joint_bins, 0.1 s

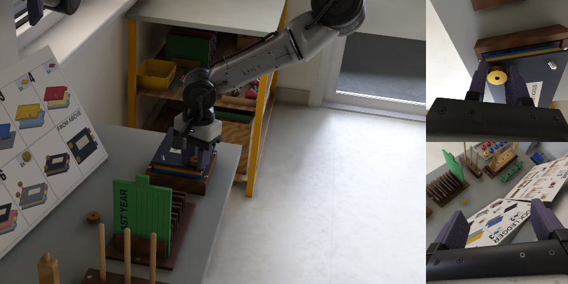R joints -4 7 4 134 32 -79 130, 434 -201 417, 71 42 -57, 68 -61 40, 94. L joints 41 32 -103 91 40 -58 -122, 319 148 78, 0 0 -100, -36 -93 0, 30. Torso joints 644. Base. Camera 1425 349 794, -85 -13 -51, -19 98 7

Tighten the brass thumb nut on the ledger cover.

128 128 128 128 128 128 128 255 128 128 128 128 128 128 128 99 128 128 128 128
